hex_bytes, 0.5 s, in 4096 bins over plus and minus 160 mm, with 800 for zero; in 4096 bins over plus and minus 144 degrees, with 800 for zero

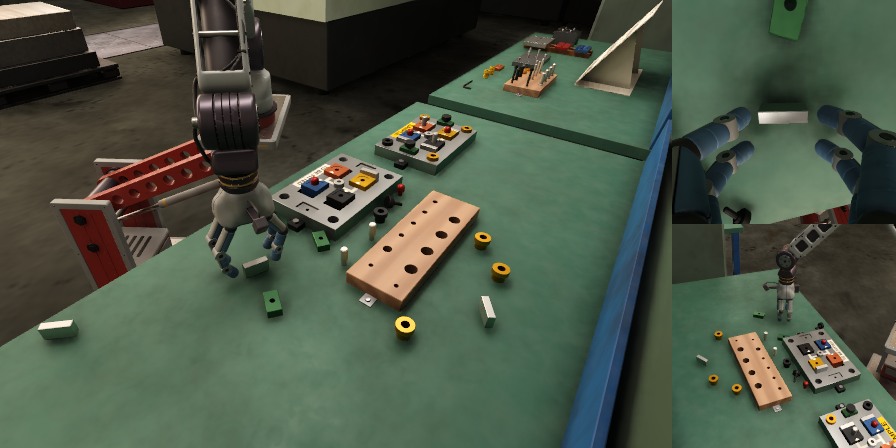R -143 474 520, 0 100 1, -85 1 -53, 60, tips 18 -38 147, 18 39 146, -18 39 147, -18 -39 146. Base. Camera 503, 1 61 79, 100 -2 0

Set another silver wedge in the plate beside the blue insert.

7FF804812800800800CE78008D97DC8006F07D08006E77CE80090D7CE800800800
